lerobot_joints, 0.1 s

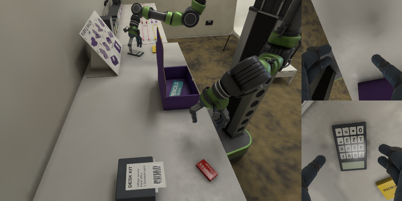R joints 35 15 85 39 -89 106, 525 -445 44, 0 1 -100, -74 -67 -1, 91, tips 0 -55 146, 12 54 147, -12 53 147. L joints 26 -2 112 34 -89 124, 462 338 84, 0 0 -100, 81 -58 0, 69, tips 0 44 145, 12 -42 146, -12 -42 146. Torso joints 708. Base. Camera 778 649 571, -22 -70 -68, -94 34 -3
{"right_j1.pos": 35.0, "right_j2.pos": 14.8, "right_j3.pos": 85.0, "right_j4.pos": 39.2, "right_j5.pos": -89.2, "right_j6.pos": 106.4, "right_grip.pos": 73, "right_thumb_x.pos": 0.0, "right_thumb_y.pos": -55.1, "right_thumb_z.pos": 145.7, "right_index_x.pos": 11.5, "right_index_y.pos": 53.5, "right_index_z.pos": 146.9, "right_middle_x.pos": -11.5, "right_middle_y.pos": 53.4, "right_middle_z.pos": 147.0, "left_j1.pos": 26.1, "left_j2.pos": -1.9, "left_j3.pos": 112.3, "left_j4.pos": 34.3, "left_j5.pos": -88.8, "left_j6.pos": 124.5, "left_grip.pos": 54, "left_thumb_x.pos": 0.0, "left_thumb_y.pos": 43.6, "left_thumb_z.pos": 145.2, "left_index_x.pos": 11.5, "left_index_y.pos": -42.4, "left_index_z.pos": 146.3, "left_middle_x.pos": -11.5, "left_middle_y.pos": -42.1, "left_middle_z.pos": 146.4, "t1.pos": 707.8, "forward.pos": 0.0, "left.pos": 0.0, "turn_left.pos": 0.0}

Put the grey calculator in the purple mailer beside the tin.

{"right_j1.pos": 34.9, "right_j2.pos": 14.7, "right_j3.pos": 84.6, "right_j4.pos": 39.2, "right_j5.pos": -88.9, "right_j6.pos": 106.1, "right_grip.pos": 69, "right_thumb_x.pos": 0.0, "right_thumb_y.pos": -51.1, "right_thumb_z.pos": 145.7, "right_index_x.pos": 11.5, "right_index_y.pos": 49.5, "right_index_z.pos": 146.9, "right_middle_x.pos": -11.5, "right_middle_y.pos": 49.4, "right_middle_z.pos": 147.0, "left_j1.pos": 26.1, "left_j2.pos": -1.8, "left_j3.pos": 112.3, "left_j4.pos": 34.3, "left_j5.pos": -88.8, "left_j6.pos": 124.5, "left_grip.pos": 55, "left_thumb_x.pos": 0.0, "left_thumb_y.pos": 43.9, "left_thumb_z.pos": 145.2, "left_index_x.pos": 11.5, "left_index_y.pos": -42.9, "left_index_z.pos": 146.2, "left_middle_x.pos": -11.5, "left_middle_y.pos": -42.0, "left_middle_z.pos": 146.3, "t1.pos": 707.8, "forward.pos": 0.0, "left.pos": 0.0, "turn_left.pos": 0.0}
